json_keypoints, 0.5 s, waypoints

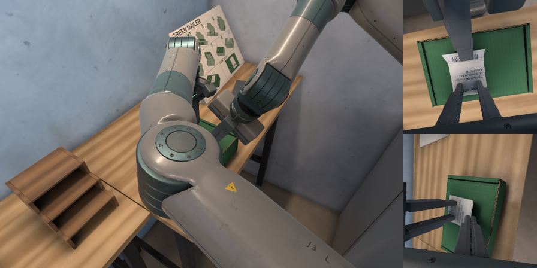R 615 -99 103, 53 -3 -85, -85 5 -53, 0. L 691 -107 83, 0 0 -100, 5 100 0, 30. Base. Camera 353 309 574, 43 -60 -67, -83 -56 -3
{"right": {"points": [551.9, -95.9, 205.3, 623.8, -99.8, 108.8, 606.7, -98.9, 98.1]}, "left": {"points": [691.8, -107.4, 202.8, 692.8, -82.1, 82.8, 690.1, -132.5, 82.8]}, "base": [0.0, 0.0, 0.000]}

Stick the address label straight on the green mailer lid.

{"right": {"points": [551.5, -95.2, 205.4, 630.0, -99.3, 112.9, 599.6, -97.7, 94.0]}, "left": {"points": [691.8, -107.5, 194.9, 692.6, -82.4, 74.9, 690.0, -132.7, 74.9]}, "base": [-0.1, 0.1, 0.000]}
